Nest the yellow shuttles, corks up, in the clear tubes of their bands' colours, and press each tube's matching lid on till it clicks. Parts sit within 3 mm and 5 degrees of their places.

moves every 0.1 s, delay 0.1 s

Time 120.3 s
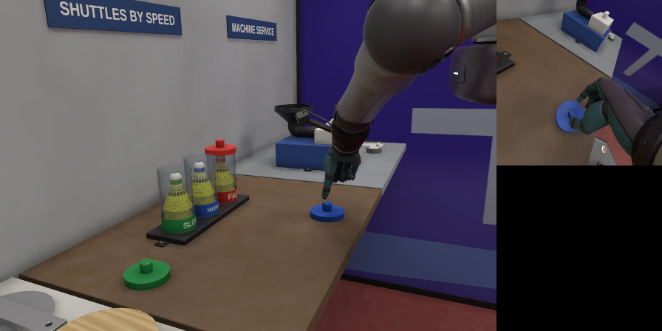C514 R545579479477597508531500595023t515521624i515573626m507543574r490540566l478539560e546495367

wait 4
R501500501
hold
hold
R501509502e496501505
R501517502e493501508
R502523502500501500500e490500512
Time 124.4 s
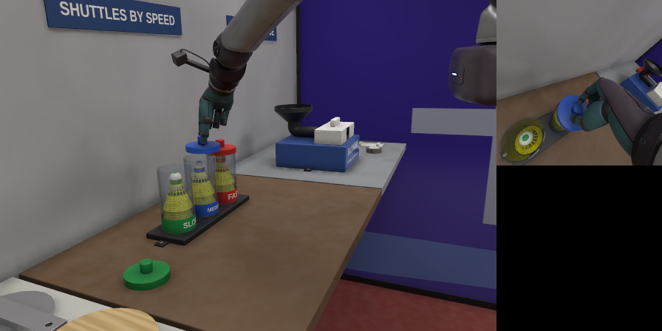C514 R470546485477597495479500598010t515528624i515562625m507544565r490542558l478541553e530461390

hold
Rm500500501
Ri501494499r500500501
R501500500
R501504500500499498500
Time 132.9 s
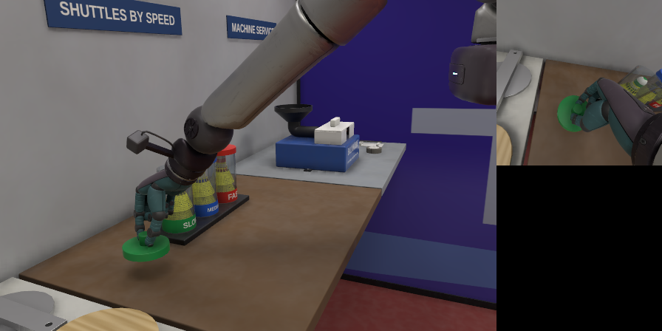C514 R452573416477596482437500578009t515529624i516561625m506544569r490540561l479539555e543472367

R508444541500507500500e500469505
R509449548500507500500e496469512
R510454553500507500500m500500497r500501498l500501499e493472517
R510460557500507500500e490475522
R511467560500507500500e488480525
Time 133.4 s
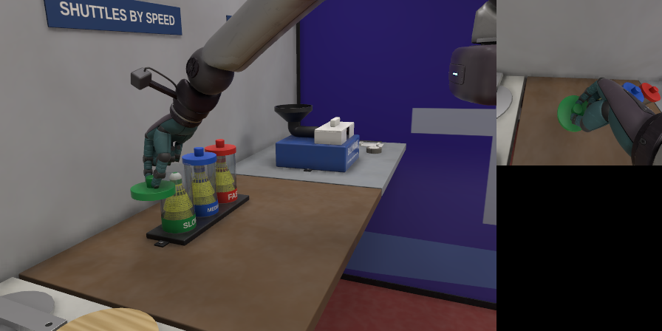C514 R454552432475595484445500584009t515529624i516561625m506544565r490541558l479540553e542459369

R511477563500507500500m500501499r499501499l500501499e485486529
R511488563500507500500e482493533
R509499554500506500500e483499531
R507507542e485505526
R505509526
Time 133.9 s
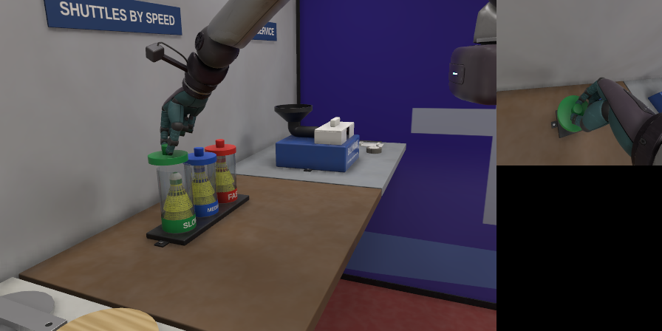C514 R457544456474596486453500588010t515529624i516561625m506545563r490543556l478541551e536453381

R504506513500501500500
hold
hold
hold
R502505502
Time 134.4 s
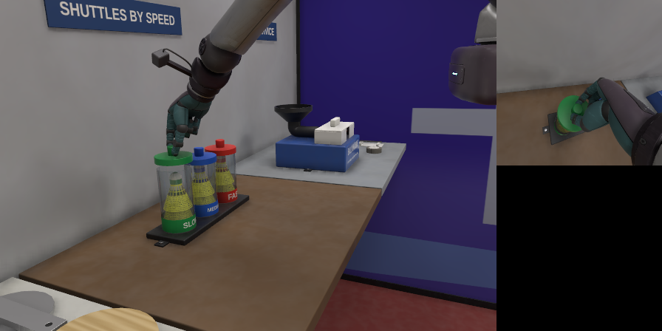C514 R458546462474596486455500589010t515529624i516561625m506545563r490543556l478541551e534454385

R501509502
R501512502
R501512501
R501511501
R502511501
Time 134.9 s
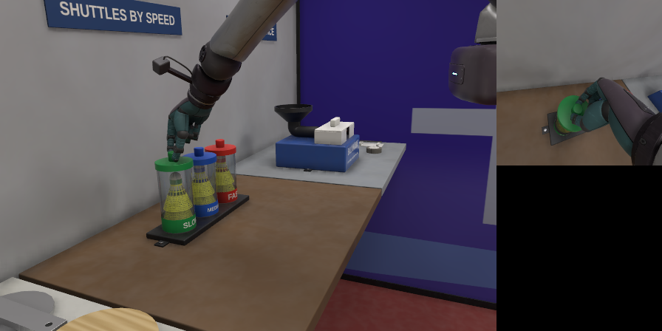C514 R458550462474596486455500589010t515529624i516561625m506545563r490543556l478541551e533456386

R501512500
R500514500
R500515500
R500518500
R500518500e498515499
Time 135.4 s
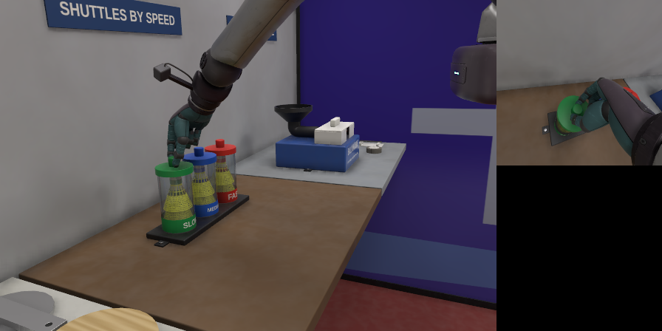C514 R458553462473595487455500589010t515528624i516560625m506545563r490543556l478541551e532458387

R500517499e499512498
R501512499e500508497
R501506500e501503497
R502502500
R502499500
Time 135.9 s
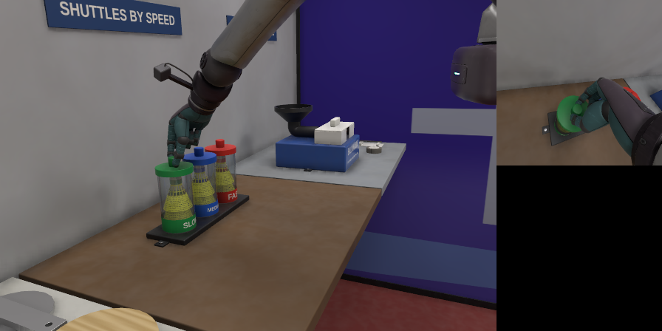C514 R458553462474595486455500589010t516527624i516560625m506545563r490543556l478541551e532458387

R502498500
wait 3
Rt501510498i502490497l500501500
Rt500503499i500496499l500501500
Rt500499500i500501500l500499500
Rt500497500i500503500l500499500
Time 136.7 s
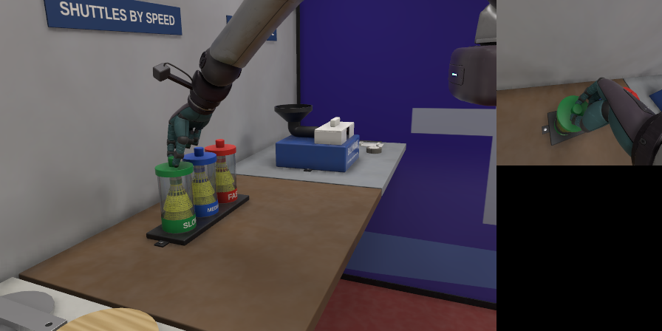C514 R458552462474596487455500589011t515527624i516561625m506545563r490543556l478542551e533458386

R502499501t500496500i500504500
hold
Rt500499500i499504500m500499503r500499502l501500501
Rt500501500i500504500m500499506r500499504l501499503
R501498500i500503500m500499504r501497505l501498504
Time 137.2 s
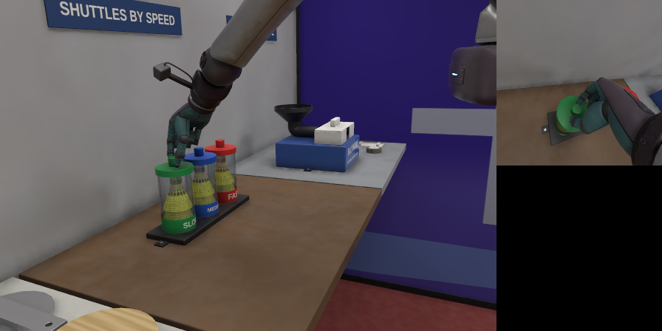C514 R458552462474596487455500589017t515523624i515567625m506545565r490542557l478541552e533458386

R502489500i500502500m500498505r500499506l501499505
R503477500t500494500i500507500m500498504
R510463498t500484500i500517500m500499504r500501503l500500503
R518454496m500501504r500500502l500500502e516468486
R532453492t500490500r500500502e522462481
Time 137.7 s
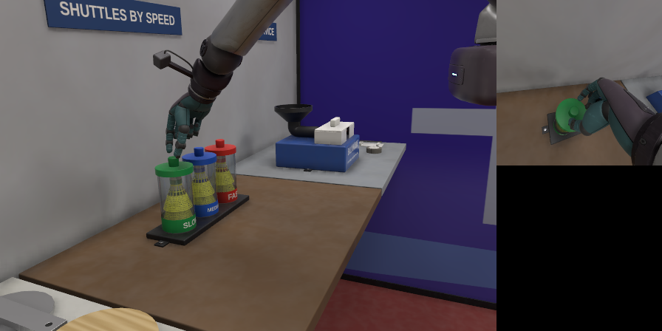C514 R459545462474596487455500589032t515514624i515580626m506542572r490541564l478539558e534454385

R543458489
R552468486l501500501
R556477485e530465480
R551486487
R542492489
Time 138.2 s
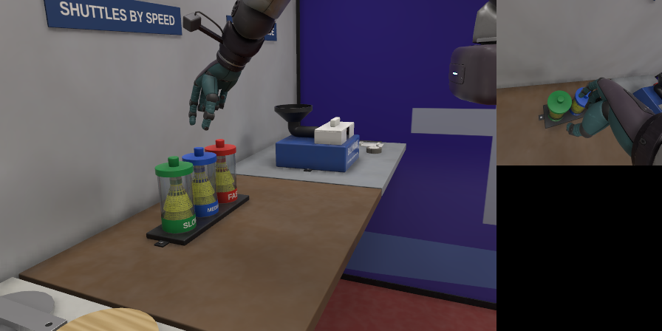C514 R476531457473595487455500589042t515508624i516586625m506543574r490541566l479539560e544438378

R527496493
hold
hold
hold
hold
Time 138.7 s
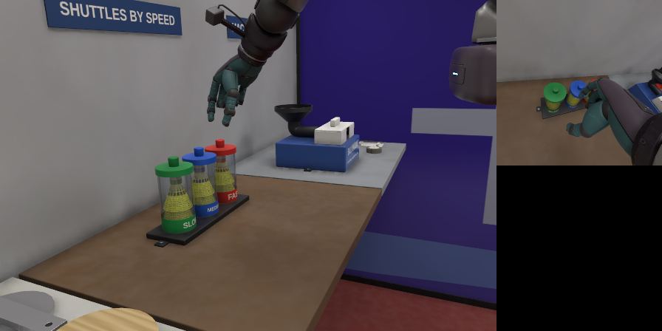C514 R484530455474596487455500589042t515508624i516586625m506543574r490541566l479539560e549434374

hold
hold
hold
hold
hold
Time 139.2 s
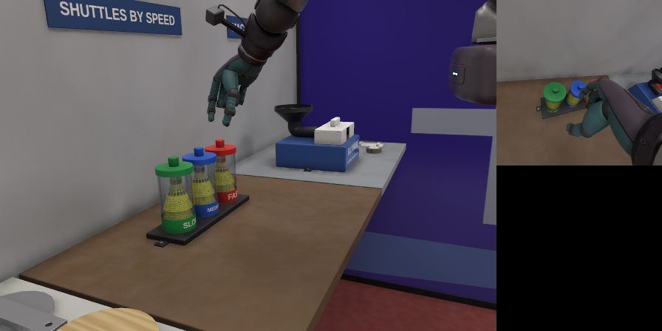C514 R484530455474596487455500589042t515508624i516586625m506543574r490541566l479539560e550434374

hold
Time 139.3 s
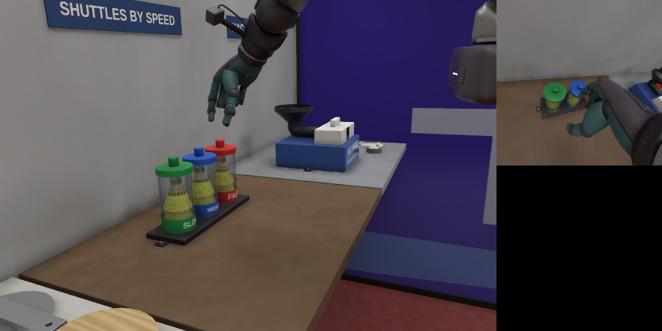C514 R484530455474596487455500589042t515508624i516586625m506543574r490541566l479539560e550434374

hold
hold
hold
hold
hold
hold
hold
hold
hold
hold
hold
R502499501
done
